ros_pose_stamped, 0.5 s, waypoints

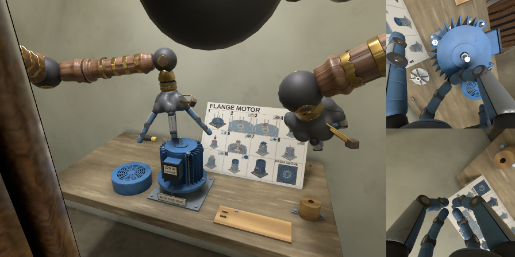R 579 -412 289, 78 -26 -57, 12 95 -27, 19, tips 0 -19 179, 19 0 178, 0 19 178, -20 0 178. L 582 58 192, -3 -9 -100, -90 -44 7, 4, tips 0 11 162, 131 0 170, -1 -12 162, -131 0 170. Base. Camera -138 -316 569, 85 35 -39, 37 -93 -2
right_pose: {position: {x: 0.5794, y: -0.4121, z: 0.2885}, orientation: {x: -0.006, y: 0.886, z: -0.151, w: 0.438}}
right_gripper: {position: 0.0190}
right_thumb: {thumb_x: 0.0000, thumb_y: -0.0193, thumb_z: 0.1786}
right_index: {index_x: 0.0192, index_y: -0.0002, index_z: 0.1784}
right_middle: {middle_x: 0.0002, middle_y: 0.0193, middle_z: 0.1783}
right_ring: {ring_x: -0.0196, ring_y: -0.0005, ring_z: 0.1783}
left_pose: {position: {x: 0.5820, y: 0.0576, z: 0.1919}, orientation: {x: 0.849, y: -0.527, z: 0.011, w: 0.046}}
left_gripper: {position: 0.0035}
left_thumb: {thumb_x: 0.0000, thumb_y: 0.0113, thumb_z: 0.1624}
left_index: {index_x: 0.1308, index_y: 0.0000, index_z: 0.1698}
left_middle: {middle_x: -0.0007, middle_y: -0.0118, middle_z: 0.1624}
left_ring: {ring_x: -0.1305, ring_y: -0.0001, ring_z: 0.1698}
base: {forward: 0.0000, left: 0.0000, turn_left: 0.000}

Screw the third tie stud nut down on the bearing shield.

right_pose: {position: {x: 0.5795, y: -0.4124, z: 0.2882}, orientation: {x: -0.006, y: 0.886, z: -0.151, w: 0.437}}
right_gripper: {position: 0.0192}
right_thumb: {thumb_x: 0.0000, thumb_y: -0.0194, thumb_z: 0.1786}
right_index: {index_x: 0.0194, index_y: -0.0002, index_z: 0.1785}
right_middle: {middle_x: 0.0002, middle_y: 0.0193, middle_z: 0.1782}
right_ring: {ring_x: -0.0199, ring_y: -0.0004, ring_z: 0.1784}
left_pose: {position: {x: 0.5821, y: 0.0575, z: 0.1914}, orientation: {x: 0.610, y: -0.787, z: 0.040, w: 0.084}}
left_gripper: {position: 0.0000}
left_thumb: {thumb_x: 0.0000, thumb_y: 0.0054, thumb_z: 0.1584}
left_index: {index_x: 0.1233, index_y: 0.0000, index_z: 0.1741}
left_middle: {middle_x: -0.0005, middle_y: -0.0039, middle_z: 0.1564}
left_ring: {ring_x: -0.1215, ring_y: -0.0001, ring_z: 0.1744}
base: {forward: 0.0000, left: 0.0001, turn_left: 0.000}
